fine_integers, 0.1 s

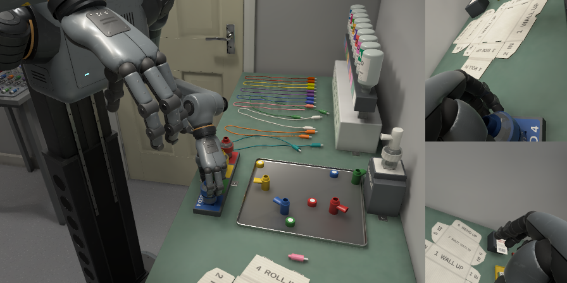R 516 -254 506, 0 0 -100, 100 0 0, 96, tips 17 -13 122, 29 106 123, 6 107 125, -18 107 121. L 331 90 74, 0 -3 -100, -87 49 -1, 40, tips 17 -17 124, 26 -74 125, 6 -74 125, -14 -43 56. Base. Camera 851 -529 729, -53 66 -53, 79 61 -4
51601,-25360,50633,-22220,-22195,1,9600,1685,-1269,12194,2906,10595,12350,560,10699,12462,-1797,10678,12109,33144,8976,7374,15730,-27002,306,4001,1665,-1739,12354,2602,-7420,12457,560,-7360,12454,-1353,-4253,5629,0,0,0

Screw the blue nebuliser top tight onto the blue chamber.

51599,-25335,50656,-22226,-22193,-4,9600,1682,-1267,12195,2905,10594,12350,560,10697,12462,-1797,10676,12109,33093,9043,7363,15733,-27001,321,2552,1854,-4137,11811,2507,-6176,12165,560,-6171,12058,-1338,-4217,5661,-2,6,1
